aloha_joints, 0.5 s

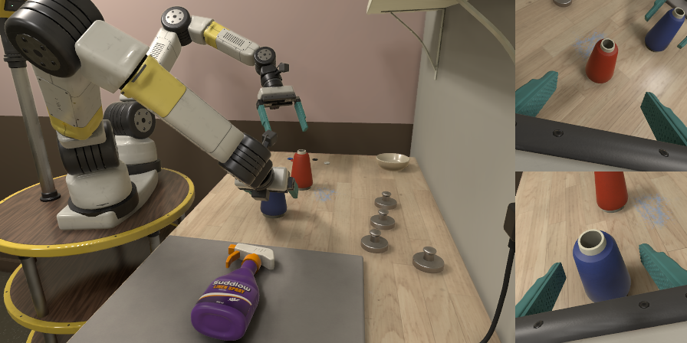R joints 70 38 51 119 25 43 -119, 526 -180 60, 23 78 -58, 96 -28 0, 97. L joints 61 34 69 111 1 41 -73, 584 89 154, 21 -65 -73, -95 -32 1, 110. Camera 487 -1012 417, 0 94 -34, 100 -1 -4
[1.062, 0.592, 1.197, 1.935, 0.011, 0.716, -1.278, 1.00, 1.215, 0.660, 0.889, 2.069, 0.440, 0.751, -2.076, 0.88]

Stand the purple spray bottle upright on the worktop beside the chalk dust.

[1.063, 0.592, 1.198, 1.935, 0.011, 0.716, -1.278, 1.00, 1.222, 0.623, 0.883, 2.060, 0.429, 0.781, -2.057, 1.00]
